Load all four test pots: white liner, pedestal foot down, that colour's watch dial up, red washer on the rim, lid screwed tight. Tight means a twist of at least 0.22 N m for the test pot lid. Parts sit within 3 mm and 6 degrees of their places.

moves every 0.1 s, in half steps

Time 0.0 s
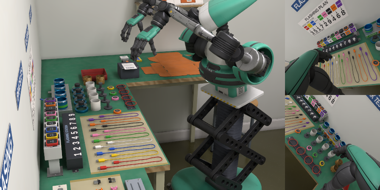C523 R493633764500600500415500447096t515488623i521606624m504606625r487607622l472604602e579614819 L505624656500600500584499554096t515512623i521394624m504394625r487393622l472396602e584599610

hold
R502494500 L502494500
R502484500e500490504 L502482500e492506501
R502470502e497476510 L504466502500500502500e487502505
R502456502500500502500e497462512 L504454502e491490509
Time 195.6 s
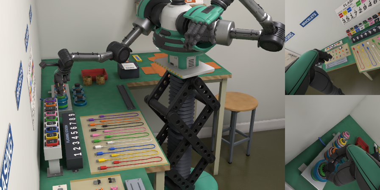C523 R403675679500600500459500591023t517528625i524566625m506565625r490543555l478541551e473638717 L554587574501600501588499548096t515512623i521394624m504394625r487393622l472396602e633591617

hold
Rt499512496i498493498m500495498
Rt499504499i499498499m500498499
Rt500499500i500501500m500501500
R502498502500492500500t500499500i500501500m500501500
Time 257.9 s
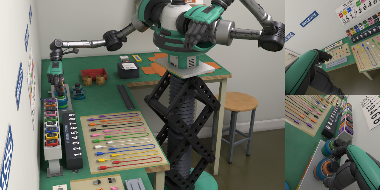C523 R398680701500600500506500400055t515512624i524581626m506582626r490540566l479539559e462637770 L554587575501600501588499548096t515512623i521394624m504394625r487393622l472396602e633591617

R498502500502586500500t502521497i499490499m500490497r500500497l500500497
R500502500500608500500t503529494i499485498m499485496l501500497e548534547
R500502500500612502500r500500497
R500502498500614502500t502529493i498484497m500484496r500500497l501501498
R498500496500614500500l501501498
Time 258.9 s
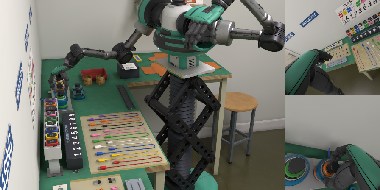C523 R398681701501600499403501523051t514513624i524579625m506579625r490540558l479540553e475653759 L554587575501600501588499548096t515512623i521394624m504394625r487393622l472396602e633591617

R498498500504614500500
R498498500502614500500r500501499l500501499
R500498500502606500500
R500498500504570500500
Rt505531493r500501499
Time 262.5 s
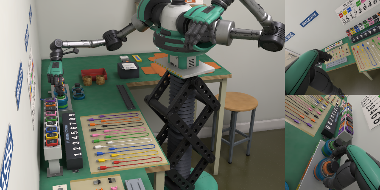C523 R398680701500600500509500400055t514512624i524581626m506582626r490540566l479539559e461637770 L554587575501600501588499548096t515512623i521394624m504394625r487393622l472396602e633591617

R498502502500586500500t502521497i499491499m500490497r500500497l500500498
R500500500500608500500t503529494i499486498m499485497e547530549
R500500500500612500500r500500497l500500497
R500500498500614500500t502529494i499484498m499483497r500500497
R498500498500614502500r500500497l501501498
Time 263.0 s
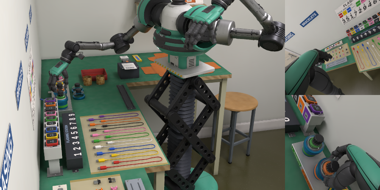C523 R398681701501600500429501430051t515514624i524580625m506581625r490540562l479539556e471644779 L554587575501600501588499548096t515512623i521394624m504394625r487393622l472396602e633591617

R498500498500614502500r500500497l501501498
R498500498502614500500
R498500498502614500500i498486498m500486496r500501497l500500498
R498500500502614500500
R498500500502614500500l500500498
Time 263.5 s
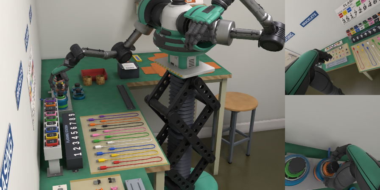C523 R398681701500600499406501533051t514513624i524579625m506579625r491541558l479540553e474652760 L554587575501600501588499548096t515512623i521394624m504394625r487393622l472396602e633591617

R498500500502614500500
R498498500502614500500i498487498r499501499l500501498
R500498500502608500500
R500498500502570498500t506531493m500486497r499501499
R502498500502528498500t510530494r500501499
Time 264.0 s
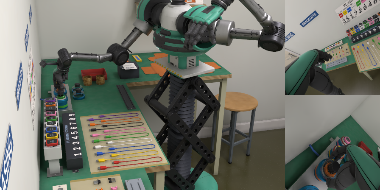C523 R397681700500600499458501591050t507514624i525578625m507580625r490542556l478541551e471646735 L554587574501600501588499548096t515512623i521394624m504394625r487393622l472396602e633591617

Rt514530494r500502499
hold
Rt512523497i497490499m499488498r500501500
Rt503508500i499497500m500496500r500499500
Rt499500500i500501500m500501500
Rt499499500i500501500m500501500
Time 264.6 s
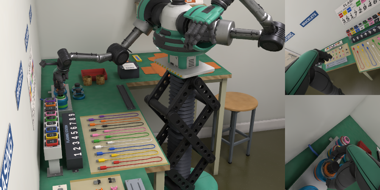C523 R397681701500600500458500591053t507513624i526580626m507581626r490542556l478541551e471646734 L554587575501600501588499548096t515512623i521394624m504394625r487393622l472396602e633591617

R502498502500498500500t500499500i500502500m500502500
R500498500500470500500t500498500i500502500m500503500
R500500500500438500500t501495500i499504500m500504500r500499502l500499501e510528563
R502502500500420500500t505496500i499503500m500502500r500497503l500499503
R504502500500422500500t506499500i499501500r500499506l500499503
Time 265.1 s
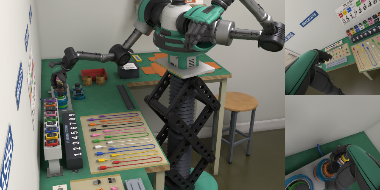C523 R398681701500600500424500565062t510507624i525584626m507585626r490540558l478540553e473650744 L554587575501600501588499548096t515512623i521394624m504394625r487393622l472396602e633591617

R502500498500450500500t506501500i499500500m500499500l501499506
Rt503502500r500500503
R500500498r500500502l500500503
Rr500500502l500500502
Rt501503501i500497500m500497500r500500503l500500502
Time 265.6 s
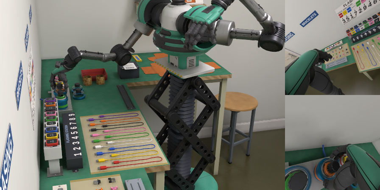C523 R398681700500600500415500553060t514509624i524584625m507584626r490540563l478540558e474652750 L554587574501600501588499548096t515512623i521394624m504394625r487393622l472396602e633591617

R500498502t501506501i500495500m500494500r500500503
Rt501505500
Rt501499500i499500500m500500499
Rt501511498i499495499m499494498r500500499l500500499
Rt502524496i499489499m499488497r500500497l500500497
R500500500500502500500t502533493i499483498m499483496l501500497
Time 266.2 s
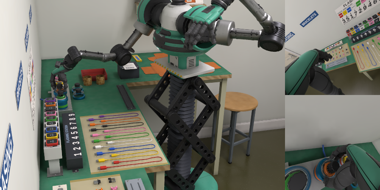C523 R398681701500600500415500553052t515513624i524580625m506581625r490540565l478539558e474652750 L554587575501600501588499548096t515512623i521394624m504394625r487393622l472396602e633591617

R500498500500520500500r500500497
R500498502500542500500t502534492i498482497m500482496r500500497l501501498
R500498502500554500500t504534492l501500498
R502498502500556500500t508534492r500500497l500500498
R504498504500558500500t513534492i496484497m499481495r500500497l500500498
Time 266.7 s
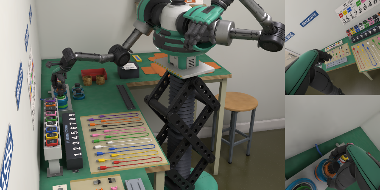C523 R397681700500600500437500577049t505515624i526578625m508581625r490540561l479540555e472650741 L554587574501600501588499548096t515512623i521394624m504394625r487393622l472396602e633591617

R504498504500556498500
R506496505500538498500t519534492m498481495r500501498l500501498
R502496500500518500500
Rt521534492i495483497r500501498l500501498
Rt522534491m499484495
Rt516526495i496487498m499488497
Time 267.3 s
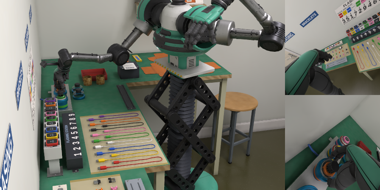C523 R398681701500600500458500591048t505515623i526579626m507579625r491541557l478541551e471647734 L554587575501600501588499548096t515512623i521394624m504394625r487393622l472396602e633591617

Rt506509500i499495500m500496500r500500501l500500501
Rt500499500i501500500m500501500
Rt500498500i500501500
R498494500500502500500t501498500i500502500m500501500
R500478500500492500500t501498500i500502500m500502500
R502462502500480500500t503494500i499505500m500505500r500500501l500499501
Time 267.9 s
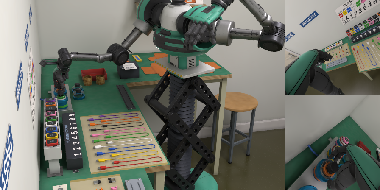C523 R398679701500600500457500590055t504512623i527581626m507582626r491541558l478541552e471646734 L554587575501600501588499548096t515512623i521394624m504394625r487393622l472396602e633591617

R509466511500470498500t507493500i498506499m500508499r500498503
R516482522500466498500t508496501i498503500m500504500r500499506l501498503
R519496530500462500500t507500501m500499500l501498503
R521500532500460500500i499499500l501499505
R523500532498460500500t502502500r500500502l500501503
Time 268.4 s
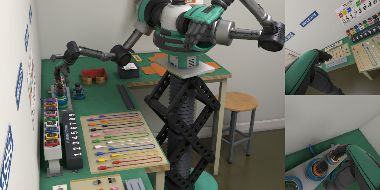C523 R401675705500600500434500575064t513507624i525586626m507586625r491540563l479539556e474652748 L554587575501600501588499548096t515512623i521394624m504394625r487393622l472396602e633591617

R523500532498460498500t501501500l500501503
R523502530500460498500r499500502l500500502
R521504530500460500500t501500500
R521506530500460500500
R521506532500460500500
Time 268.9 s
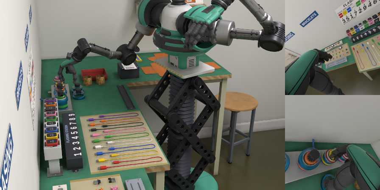C523 R407675714500600500410500543062t515508624i524585625m507585626r490540566l479539560e481656765 L554587575501600501588499548096t515512623i521394624m504394625r487393622l472396602e633591617

R521508532500460500500
R521510530500460500500
R521512528498460498500
R519514530498460498500
R517518528500460500500
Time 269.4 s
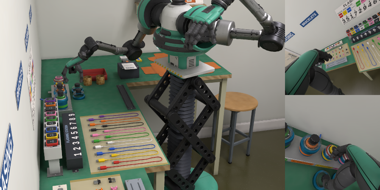C523 R413678722501600500400501508062t515508624i524585625m507585626r490540566l479539560e489654783 L554587575501600501588499548096t515512623i521394624m504394625r487393622l472396602e633591617

R518520526500460500500
R516524524500460500500
R512528519500462500500
R509532513498470500500
R505530509498478500500
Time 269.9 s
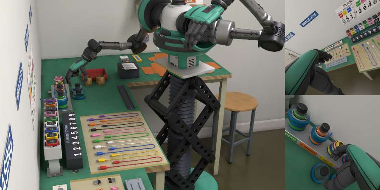C523 R416684727500600500403500476062t515508624i524585625m507585626r490540566l479539560e496649797 L554587575501600501588499548096t515512623i521394624m504394625r487393622l472396602e633591617

R504520504500488500500
hold
hold
hold
R500524500t500505500i500495500m500495500
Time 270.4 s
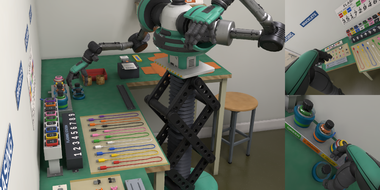C523 R417687727500600500405500469062t515508624i524585625m507585626r490540566l479539560e497648798 L554587575501600501588499548096t515512623i521394624m504394625r487393622l472396602e633591617

R500544500
R500538500t500505500i500495500m500495500
Rt500504500i500495500m500495500
Rt500504500
Ri500498500m500498499
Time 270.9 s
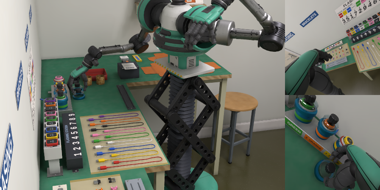C523 R417694727500600500405500469047t515515624i524577625m507577626r490540566l479539560e498649797 L554587575501600501588499548096t515512623i521394624m504394625r487393622l472396602e633591617

Rt500501500i500498500m500498500
Rt500504500i500495500m500495500
Rt500504500
Rt500504500i500495500m500495500
Rt500504500i500495500m500495500
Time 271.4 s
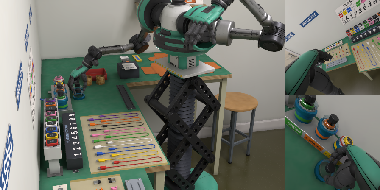C523 R417693727500600500405500469036t515520624i524571625m507571625r490540566l479539560e498649797 L554587575501600501588499548096t515512623i521394624m504394625r487393622l472396602e633591617

Rt500504500i500495500m500495500
Rt500504500i500495500m500495500
Rt500504500i500495500m500495500
Rt500504500i500495500m499500500
Rt500505500i500495500m500502500
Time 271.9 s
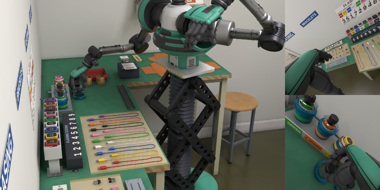C523 R417693727500600500405500469026t515524625i524564626m506566626r490540566l479539560e498649797 L554587575501600501588499548096t515512623i521394624m504394625r487393622l472396602e633591617

Rt500504499i499499499m500497499
Rt501510497i499496498m500493498r500501498l500500498
Rt501512497i499494498m500492498r500500497l501500497
R500500500m500494498
R500496500500498500500r500500497l501501497
